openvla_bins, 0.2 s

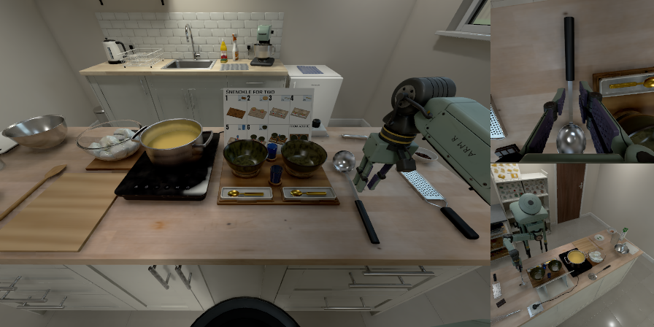R 344 56 509, 0 77 64, -99 -8 9, 24. Base. Head 0 40. Camera 458, 0 -76 -64

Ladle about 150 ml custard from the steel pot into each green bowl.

130 131 130 128 126 127 51 128 128 128 128 128
